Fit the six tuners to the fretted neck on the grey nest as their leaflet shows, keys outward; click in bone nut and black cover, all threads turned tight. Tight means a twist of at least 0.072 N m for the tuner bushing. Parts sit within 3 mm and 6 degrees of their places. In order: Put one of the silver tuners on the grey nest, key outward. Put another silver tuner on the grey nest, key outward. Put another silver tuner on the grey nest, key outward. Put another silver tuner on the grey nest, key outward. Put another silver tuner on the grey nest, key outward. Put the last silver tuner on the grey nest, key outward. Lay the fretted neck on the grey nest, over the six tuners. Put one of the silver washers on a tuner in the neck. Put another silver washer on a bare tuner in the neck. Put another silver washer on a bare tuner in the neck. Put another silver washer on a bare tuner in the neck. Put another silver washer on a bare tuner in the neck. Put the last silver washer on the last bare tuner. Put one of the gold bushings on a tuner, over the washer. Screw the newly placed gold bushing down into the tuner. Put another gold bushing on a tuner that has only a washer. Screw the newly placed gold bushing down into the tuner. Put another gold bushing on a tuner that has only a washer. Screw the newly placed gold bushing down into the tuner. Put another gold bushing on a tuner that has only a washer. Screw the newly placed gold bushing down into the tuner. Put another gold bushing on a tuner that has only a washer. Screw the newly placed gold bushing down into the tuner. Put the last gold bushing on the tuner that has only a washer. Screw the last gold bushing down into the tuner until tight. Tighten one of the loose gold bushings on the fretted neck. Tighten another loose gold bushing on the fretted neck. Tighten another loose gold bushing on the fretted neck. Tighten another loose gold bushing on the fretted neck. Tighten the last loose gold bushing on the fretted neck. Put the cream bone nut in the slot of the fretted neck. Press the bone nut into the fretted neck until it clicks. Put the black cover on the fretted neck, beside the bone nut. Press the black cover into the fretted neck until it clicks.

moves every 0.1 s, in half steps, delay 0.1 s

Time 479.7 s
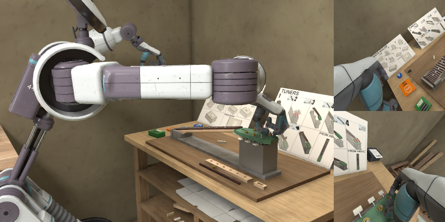C513 R594597562500600500585500447003t524542633i527575636m509555582e542530466 L478552721500600500407500464042t522484647i521399648m509445593e343529716

R502500500500436500500m500500507e477490444
R502500496500408500500m500499506
R502498496502398500500m500499505e456498410
R502498496504400500500
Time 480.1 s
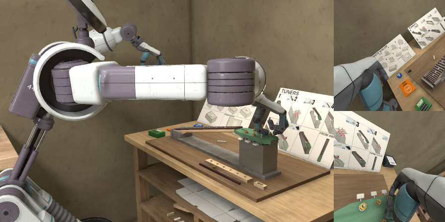C513 R594597562499600498600500492004t524541633i526575636m509554591e538529457 L478553721500600500407500464042t522484647i521399648m509445593e343529716

R504498500504406500500
R504500500504414502500e470488451
R506502501504422502500
R506504497504430502500
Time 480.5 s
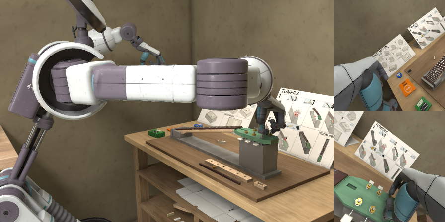C513 R595596563500600498583502556003t525541633i526575636m509554592e531528444 L477552721500600500407500464042t522484647i521399648m509445593e342529716

R504502498506434501500
R504498500506434501500e497508494
R502498500504434502500i500499500
R502498504502434502500t500504500i501495500e511536515
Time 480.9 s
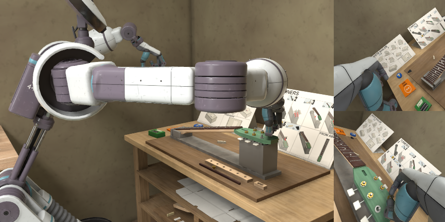C513 R595597562500600499547501588003t524541633i526575636m509554592e529529441 L478552720500600500407500464042t522484647i521399648m509445593e343529716

R501500506502432502500t500505500i501495500e516562526
R500502504502440502500i501495500
R502500502502466502500t500499500i500499500e510532521
R502502500500502502500t500501498i500497498
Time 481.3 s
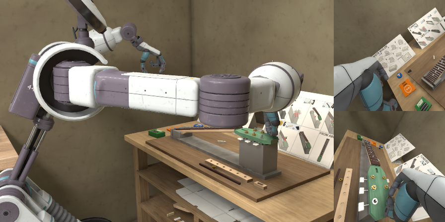C513 R595597563500600500505500600000t524544634i527571636m509554592e532538446 L478552721500600500407500464042t522484647i521399648m509445593e343529716

R500502498500540500500t500504498i500495497m500500497
R498500496500562500500t500504498i500497498m500499496
R498500496500568500500i501496498m500500496e483474470
R498500498500566498500t501505498m500500496
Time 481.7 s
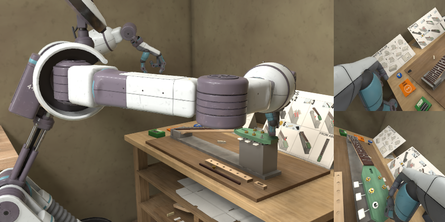C513 R595597563499600500534501594000t524543633i527571635m509553589e530538443 L478552721500600500407500464042t522484647i521399648m509445593e342529716

R498500498500566498500t501506498i501494497m500500496e491472485
R496500498500568498500i501493497m500500496
R496500498498568498500
R496500498498572498500t501506497m500500496e512494519
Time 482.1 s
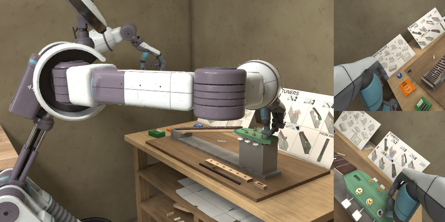C513 R595597562499600500575500566000t524544633i527571636m509554584e529533440 L478553721500600500407500464042t522484647i521399648m509445593e343529716

R496500500498580498500
R496502500498588498500e529496551
R496504502498596498500m500501498
R496502502498600498500e543498582
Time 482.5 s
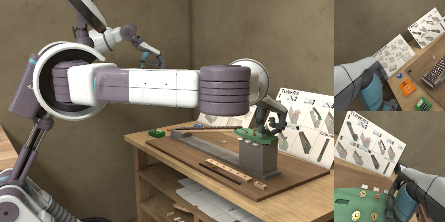C513 R595597562499600501599501512000t524544633i527571636m509554581e532532446 L478552721500600500407500464042t522484647i521399648m509445593e343529716

R496502502496604500500
R496500504494586499500t501504499i501496498
R498500504494548499500t500501500i500499500m500500501
R500500502496496500500t500499500i500501500e502492504
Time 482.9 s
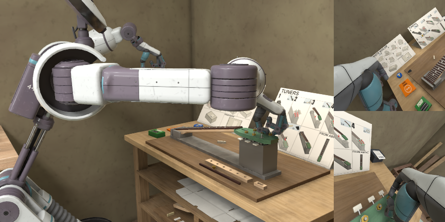C513 R594597562500600501586501449000t524544633i527571636m509555579e540533463 L478553721500600500407500464042t522484647i521399648m509445593e343529716

R502502500498444500500e480488450
R502500498500410500500t500498500i500501500
R500500496500398502500t500498500i500502500e456498408
R502498498502400502500t500497500i499503500
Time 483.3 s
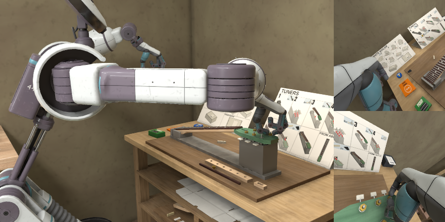C513 R594597562500600499600500490001t524542633i527572636m509555580e538532456 L478553721500600500407500464042t522484647i521399648m509445593e343529716

R504500500504406500500t500498500i499503500e460500430
R504500500504412500500t501500500m500499501e470490451
R502500500504420500500t499501500m500499503
R504504498504426502500e486498479
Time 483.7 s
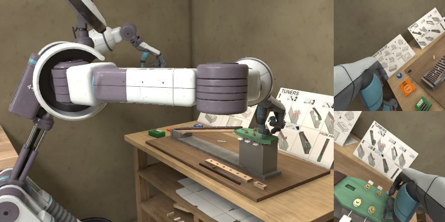C513 R595596563500600498584501555004t525541633i526576636m509554581e531531444 L477553721500600500407500464042t522484647i521399648m509445593e342529716

R504504498504430502500
R504500500504432500500i500500499m500500503
R502502502504434502500t500501500i500498499m499501510
R502498504504432502500t500504500i501494499
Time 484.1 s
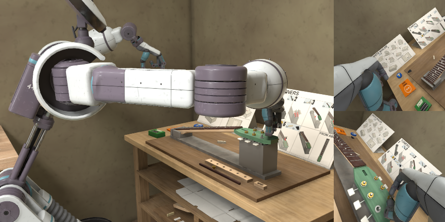C513 R595597562500600499546501589003t524541633i526576636m509554585e529531441 L478552721500600500407500464042t522484647i521399648m509445593e342529716

R502498504502428502500t500505500
R500500502502442502500i500495500
R500500502502470502500t500500499i500499499
R500502500500506502500t501503498i501497498m500500498
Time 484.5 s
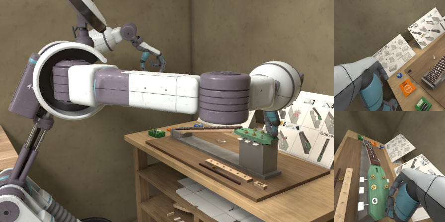C513 R595597563500600500505500600000t524544634i527571636m508554593e532536446 L478553721500600500407500464042t522484647i521399648m509445593e342529716

R500502498500540502500t501505497i501495497m501499496
R500500498500562500500t501506497i501494497
R498500496500568498500t500507497i501493497m500500496
R498500496500566498500m500500496e488474481
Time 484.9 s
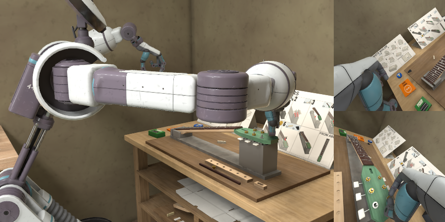C513 R595597563499600500535501594000t525544633i527571635m509554589e530535443 L478552721500600500407500464042t522484647i521399648m509445593e342529716

R498500498500566500500m500500496
R498500498500566500500m500500496
R496500498498568498500
R496500498498572498500m500500496e512494519
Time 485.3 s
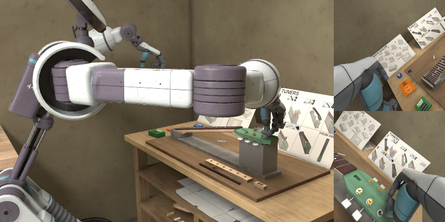C513 R595597562499600500575501567000t524544633i527571635m509554584e529531441 L478553721500600500407500464042t522484647i521399648m509445593e342529716

R496500500498578498500
R496500500498584498500m500501497
R496502500498594498500e536496566
R496502502496600498500
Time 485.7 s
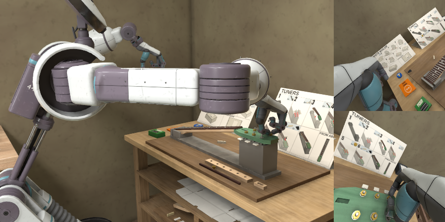C513 R595597562499600501599501514000t524544633i527571636m509555580e532531446 L478552721500600500407500464042t522484647i521399648m509445593e343529716

R496500502496602498500e545498597
R496500502496588498500t501504498i501496498
R498500502494552499500t500501500i500499500
Rt500499500i500501500
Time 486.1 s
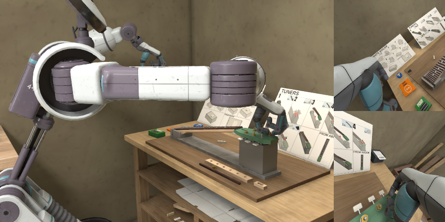C513 R594597562500600502587501450000t524544633i527571636m509555579e540531462 L478553721500600500407500464042t522484647i521399648m509445593e343529716

R500500500498504500500
Rt501498500i500502500
Rt500497500i499504500m500499505
R500500502t500498500m500499508
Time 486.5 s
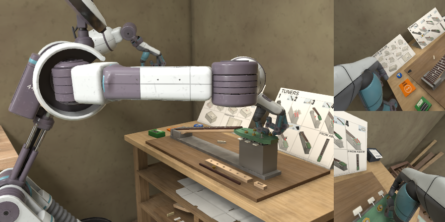C513 R594597562500600500585500447001t524542633i527573636m509555580e541532466 L478552721500600500407500464042t522484647i521399648m509445593e342529716

Rt500499500m500499509
R500500500498498500500m500500507
R500500498500466502500m500501505e489492471
R502500500500424502500
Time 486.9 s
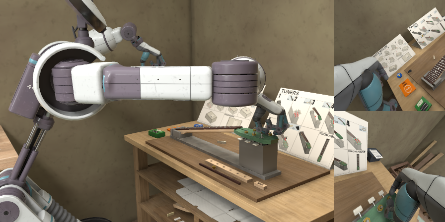C513 R594597562500600500586500450004t524541633i526576636m509554590e542531466 L478553721500600500407500464042t522484647i521399648m509445593e342529716

R502498496502402500500m500500502e458494406
R502500496504398500500
R504500498504402500500
R504498500504408500500e463496438
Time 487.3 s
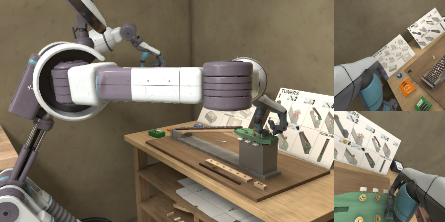C513 R594597562499600498599501517004t524541633i526576636m509554593e535530451 L478552720500600500407500464042t522484647i521399648m509445593e343529716

R504500500504416502500e472482455
R504504498504426502500
R504506498504432502500
R504500498504434500500
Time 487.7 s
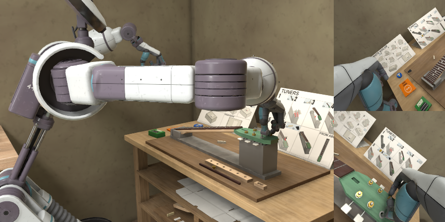C513 R595597563499600498573502569004t524541633i526576636m509554593e530528442 L478553721500600500407500464042t522484647i521399648m509445593e342529716

R502498500504434500500
R502500502504436502500t500502500i500498499
R502500504504434502500t500505500i501494500
R502502502502430502500
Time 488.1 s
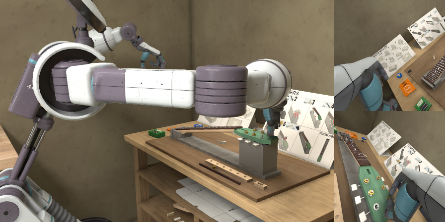C513 R595597563500600499533501594002t524542633i527575635m509554593e530532442 L478552721500600500407500464042t522484647i521399648m509445593e343529716

R500502502502446502500t500499500i501495500
Rt500500499i500498499
R500500500500514502500t500503498i500497498m500500498
R500500498498546500500t501507497i501495497m500499496
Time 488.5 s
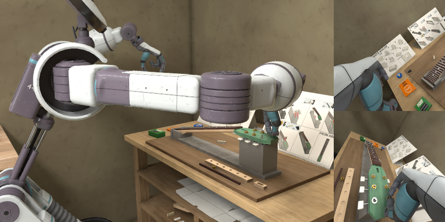C513 R595597563500600500505500600000t524543633i527570636m509554593e532536447 L478553721500600500407500464042t522484647i521399648m509445593e343529716

R500500496498564500500i501494497e481472468
R498500496500568500500t501508497m500500496
R498500498500566498500m500500496
R498500498500566498500m500500496
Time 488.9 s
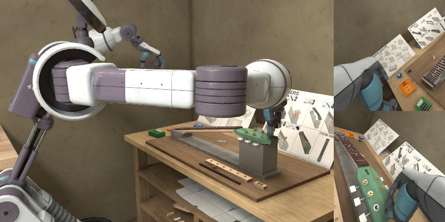C513 R595597563499600499548501588000t524544633i527571636m509554588e530532442 L478552721500600500407500464042t522484647i521399648m509445593e342529716

R496500498500568498500i502493496m500500496e498486498
R498500498500568498500
R498500498498574498500m500500496
R496500500498580498500e521494534
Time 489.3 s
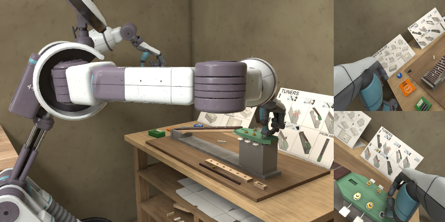C513 R595597562499600500584501554000t524544633i528571636m509554583e529529441 L478552721500600500407500464042t522484647i521399648m509445593e343529716

R496502500498586498500
R496504500498594498500m500502498e538496570
R496502502498600498500
R496500502496604498500e547498603
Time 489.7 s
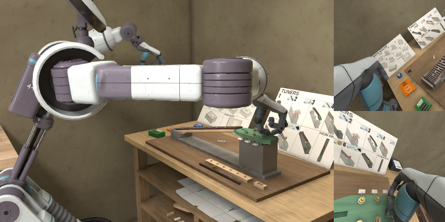C513 R594597562499600502600501492000t523544634i528571636m509555579e535529451 L478552721500600500407500464042t522484647i521399648m509445593e342529716

R496500502494584499500t501504498i500496498
R498500502494544499500t501500500i499500500m500499501
Ri500501500
R498500500498502500500t501499500
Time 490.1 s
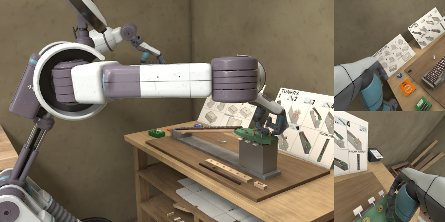C513 R594597562500600501585500447000t522543634i527572636m509555580e541529465 L478553721500600500407500464042t522484647i521399648m509445593e343529716

Rt501499500i501502500
Rt500498500i500502500
Rt500497500i499503500m500500501
Rt501498500m500499506
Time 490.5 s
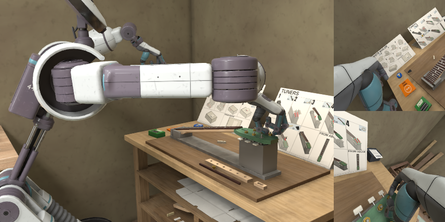C513 R594597562500600500585500447002t523542634i528574636m509554580e542529466 L478552721500600500407500464042t522484647i521399648m509445593e343529716

R500498498t501500500m500500507
R500488498t501498500i499503500m500500508
R500476500i499503499m500500507
R498468502500496500500m500500505
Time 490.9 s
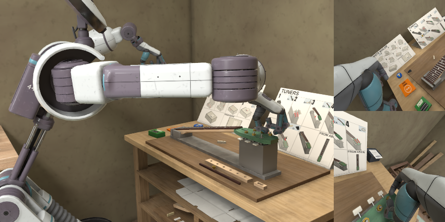C513 R594595562500600500585500447005t524540634i527577636m509554589e542529466 L478552721500600500407500464042t522484647i521399648m509445593e343529716

R494466503500488500500e495480489
R482472504500478500500e492482481
R467482507500468500500e488490473
R457492510500456500500e483492462
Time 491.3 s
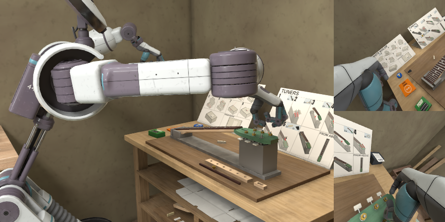C513 R591589563500600500590500457007t524539634i526579635m509554592e541525464 L478553721500600500407500464042t522484647i521399648m509445593e343529716

R451498514500446500500
R447502513500438500500
R444504515502432500500
R444500515502432498500e469504441
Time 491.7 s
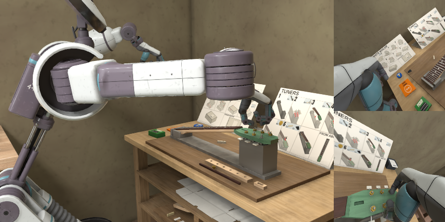C513 R580589566501600499600499497007t524539634i526579635m509554592e537525455 L478553721500600500407500464042t522484647i521399648m509445593e342529716

R445502513504432500500e467502443
R444502515504432500500e467508443
R444500515504430500500e468504451
R445504513504430500500
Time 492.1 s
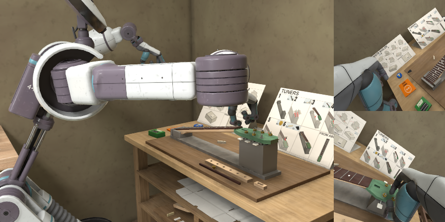C513 R569589569503600500589497546007t524539634i526579635m509554592e530526443 L478552721500600500407500464042t522484647i521399648m509445593e343529716

R447502513504432502500
R447508513504432502500
R448512515504432502500e488504483
R450520516504432502500e495504493
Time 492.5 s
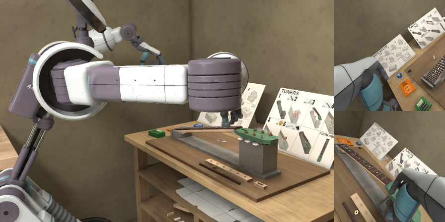C513 R557590572503600503555496583007t524539634i526579635m509554592e525527436 L478552721500600500407500464042t522484647i521399648m509445593e342529716

R455528514504432502500e500510500
R463538513504432502500e507522509
R471546511504432504500e516528522
R479552508504434504500e520532526
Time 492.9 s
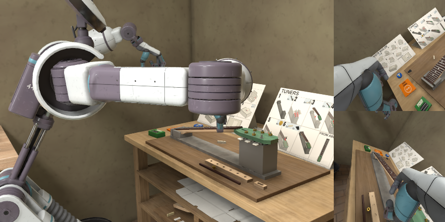C513 R547596575502600505508495600007t524539634i526579635m509554592e525529436 L478553721500600500407500464042t522484647i521399648m509445593e342528716

R487554509504440502500
R493558505502450502500
R495558506502460504500
R498558504500474504500
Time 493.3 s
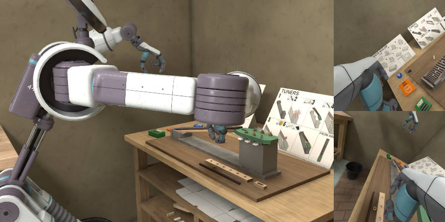C513 R545608577498600507468493594007t524539634i526579635m509554592e530537442 L478552721500600500407500464042t522484647i521399648m509445593e343529716

R498558504500484502500e512526523
R500552504500492500500
R498546504
R498540502
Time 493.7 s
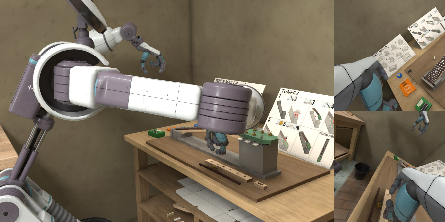C513 R544619578496600507458492590007t524539634i526579635m509554592e532543447 L478552721500600500407500464042t522484647i521399648m509445593e343529716

R500532502
R500524500
R498518500
R498510500
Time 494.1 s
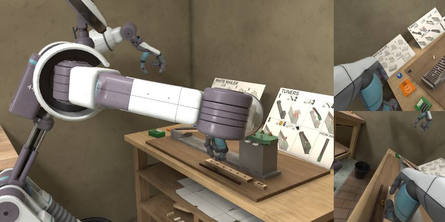C513 R544626578496600507458492590007t524539634i526579635m509554592e532547448 L478552721500600500407500464042t522484647i521399648m509445593e343529716

R500504502
hold
hold
R496512496
R493524491e496502496
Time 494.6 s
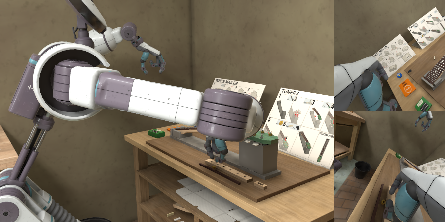C513 R544627578496600507458493590007t524539634i526579635m509554592e533547448 L478552721500600500407500464042t522484647i521399648m509445593e343529716

R493526491
R496520496
R498520498
R500516502
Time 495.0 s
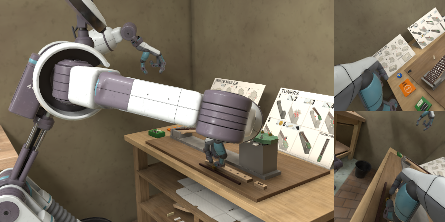C513 R543631577496600507458492590007t524539634i526579635m509554592e532549448 L478552721500600500407500464042t522484647i521399648m509445593e342529716

hold
hold
Rt500503500i500498500
Rt500506500i501495500
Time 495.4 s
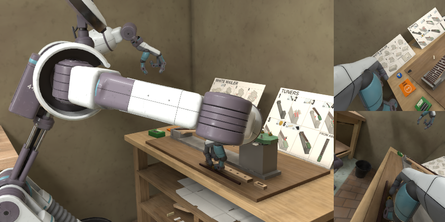C513 R543634577496600507458492590007t524539634i526579635m509554592e532550448 L478552721500600500407500464042t522484647i521399648m509445593e342529716

hold
Ri501495500
Rt500502500i500495500
Rt500503499i500495500
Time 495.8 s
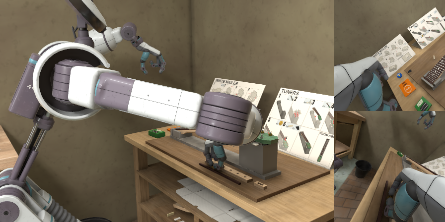C513 R543633577496600507458493590000t524544634i527573635m509554592e532550448 L478552721500600500407500464042t522484647i521399648m509445593e342529716

Rt500500499i500499499
Rt500502498i500498498m500500497
Rm500499496
Rt501504498i501496498m500500496
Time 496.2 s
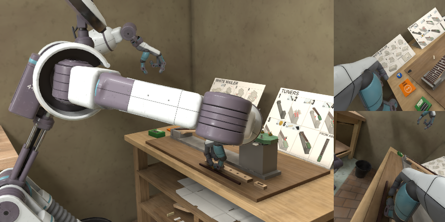C513 R543633577496600507458493590000t524544634i527572635m509554592e532550448 L478552721500600500407500464042t522484647i521399648m509445593e342529716

Rm500500496
Rm500500496
Rt500504498m500500496
R500496500
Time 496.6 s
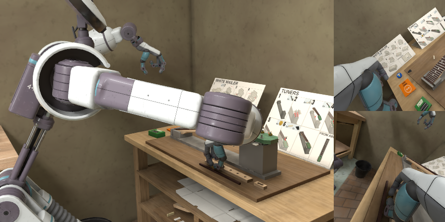C513 R543633577496600507458493590000t524544633i527572635m509554586e532550448 L478552721500600500407500464042t522484647i521399648m509445593e342529716

R500476500m500501497
R500450500
R500424500500502500500e499464490
R504408498500504500500e497454486
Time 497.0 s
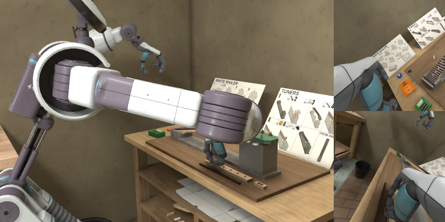C513 R543628577497600507458492590000t524544633i527572635m509555582e532548447 L478553721500600500407500464042t522484647i521399648m509445593e342529716

R515404493500508500500e494454481
R529408487500510500500
R548420476500514502500
R565434470500516502500
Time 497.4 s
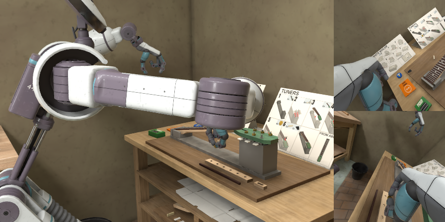C513 R546609576498600507463492592000t524544633i527572635m509555582e530539443 L478553721500600500407500464042t522484647i521399648m509445593e343529716

R578448465498516500500
R582456461498514500500e490478483
R584460461500514500500e493480489
R584462461500516500500e493486489
